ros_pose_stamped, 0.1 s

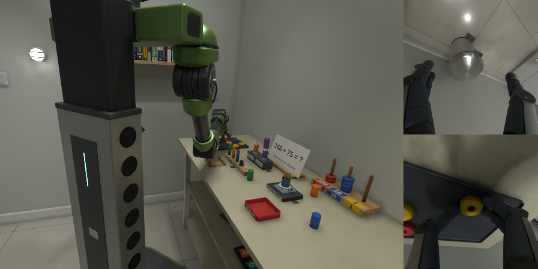R 687 -40 803, 2 26 -97, -96 26 5, 38, tips 0 -28 146, 12 27 147, -12 27 147. L 442 585 643, -15 25 -96, -95 23 21, 126, tips 0 75 145, 12 -74 147, -12 -74 147. Base. Camera -537 -591 1292, 84 46 -30, 49 -87 5
right_pose: {position: {x: 0.6867, y: -0.0398, z: 0.8033}, orientation: {x: -0.601, y: 0.789, z: 0.098, w: 0.086}}
right_gripper: {position: 0.0376}
right_thumb: {thumb_x: 0.0000, thumb_y: -0.0276, thumb_z: 0.1458}
right_index: {index_x: 0.0115, index_y: 0.0274, index_z: 0.1467}
right_middle: {middle_x: -0.0115, middle_y: 0.0269, middle_z: 0.1470}
left_pose: {position: {x: 0.4418, y: 0.5848, z: 0.6426}, orientation: {x: -0.602, y: 0.784, z: 0.149, w: 0.018}}
left_gripper: {position: 0.1261}
left_thumb: {thumb_x: 0.0000, thumb_y: 0.0752, thumb_z: 0.1454}
left_index: {index_x: 0.0115, index_y: -0.0741, index_z: 0.1465}
left_middle: {middle_x: -0.0115, middle_y: -0.0741, middle_z: 0.1465}
base: {forward: 0.0000, left: 0.0000, turn_left: 0.000}

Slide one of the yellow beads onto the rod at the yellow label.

right_pose: {position: {x: 0.6860, y: -0.0401, z: 0.8055}, orientation: {x: -0.600, y: 0.789, z: 0.099, w: 0.084}}
right_gripper: {position: 0.0209}
right_thumb: {thumb_x: 0.0000, thumb_y: -0.0258, thumb_z: 0.1454}
right_index: {index_x: 0.0115, index_y: 0.0231, index_z: 0.1468}
right_middle: {middle_x: -0.0115, middle_y: 0.0251, middle_z: 0.1467}
left_pose: {position: {x: 0.4419, y: 0.5847, z: 0.6427}, orientation: {x: -0.602, y: 0.784, z: 0.149, w: 0.018}}
